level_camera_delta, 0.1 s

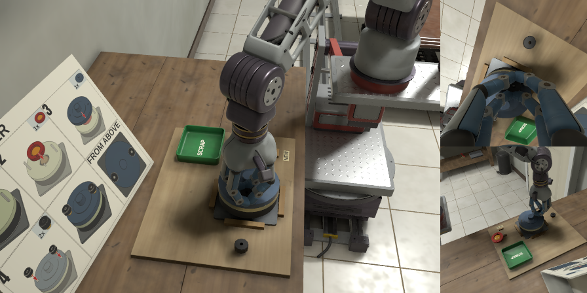R 49 630 563, 0 100 0, -95 1 -31, 0, tips 19 -1 144, 18 7 147, -18 3 144, -18 -5 146. Base. Camera 720, 0 67 74, 100 0 0

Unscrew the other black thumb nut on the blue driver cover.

R500499500499439500500t500539465i500445440m500451445r500553440
